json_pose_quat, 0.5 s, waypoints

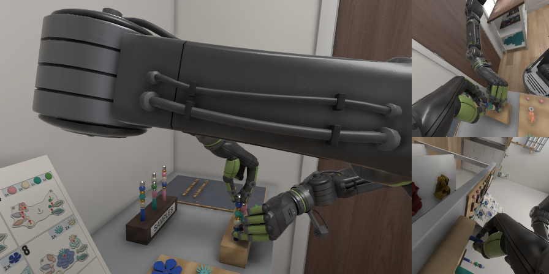R 429 279 71, 46 81 -37, -87 50 1, 0, tips 17 37 125, 17 57 126, 7 45 63, -10 43 56, -22 42 51. L 430 283 156, 0 1 -100, -21 98 1, 2, tips 16 -37 124, 24 -54 126, 5 -54 125, -10 -42 56, -22 -42 51. Base. Camera -65 479 404, 95 -22 -21, -22 -97 3
{"right": {"position": [0.429, 0.279, 0.071], "rotation": [0.484, -0.413, 0.718, 0.282], "gripper": 0.000, "thumb": [0.017, 0.037, 0.125], "index": [0.017, 0.057, 0.126], "middle": [0.007, 0.045, 0.063], "ring": [-0.010, 0.043, 0.056], "little": [-0.022, 0.042, 0.051]}, "left": {"position": [0.430, 0.283, 0.156], "rotation": [0.001, 0.108, -0.994, -0.007], "gripper": 0.002, "thumb": [0.016, -0.037, 0.124], "index": [0.024, -0.054, 0.126], "middle": [0.005, -0.054, 0.125], "ring": [-0.010, -0.042, 0.056], "little": [-0.022, -0.042, 0.051]}, "base": [0.000, 0.000, 0.000]}

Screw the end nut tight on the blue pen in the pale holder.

{"right": {"position": [0.428, 0.278, 0.070], "rotation": [0.483, -0.413, 0.718, 0.283], "thumb": [0.019, 0.052, 0.119], "index": [0.019, 0.043, 0.121], "middle": [0.007, 0.044, 0.064], "ring": [-0.011, 0.042, 0.056], "little": [-0.021, 0.041, 0.052]}, "left": {"position": [0.433, 0.281, 0.156], "rotation": [0.007, -0.417, -0.909, -0.002], "gripper": 0.000, "thumb": [0.016, -0.047, 0.120], "index": [0.022, -0.048, 0.123], "middle": [0.005, -0.050, 0.124], "ring": [-0.010, -0.043, 0.056], "little": [-0.021, -0.042, 0.051]}}
